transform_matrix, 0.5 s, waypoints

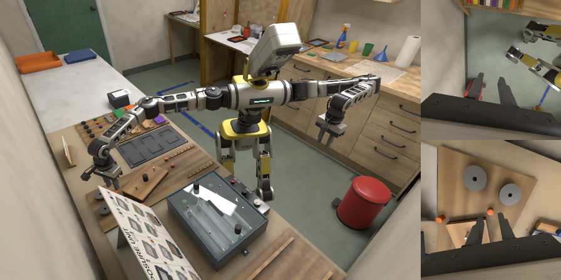R 298 -704 75, 0 0 -100, -53 -85 0, 32. L 323 232 202, 0 -1 -100, -93 -37 0, 32. Base. Camera 1034 -423 888, -76 15 -64, 18 98 1
right matrix: 0.845 -0.534 -0.004 0.298 -0.534 -0.845 0.000 -0.704 -0.003 0.002 -1.000 0.075; gripper: 0.032
left matrix: 0.368 -0.930 0.001 0.323 -0.930 -0.368 -0.005 0.232 0.005 0.001 -1.000 0.202; gripper: 0.032
base: 0.000 0.000 0.000

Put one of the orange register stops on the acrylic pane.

right matrix: 0.846 -0.533 0.000 0.298 -0.533 -0.846 0.000 -0.702 0.000 0.000 -1.000 0.031
